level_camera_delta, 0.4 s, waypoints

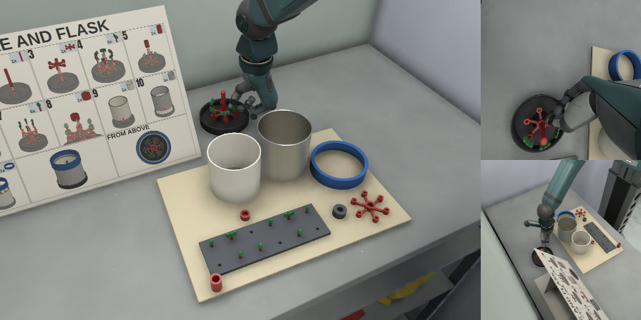R -4 538 673, -59 79 16, 77 62 -18, 0, tips 21 25 125, 20 40 114, 6 40 63. Base. Camera 573, 0 72 70, 100 1 0

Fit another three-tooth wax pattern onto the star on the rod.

R493501490500532501500t500501500i500500500m500500500 B500500500
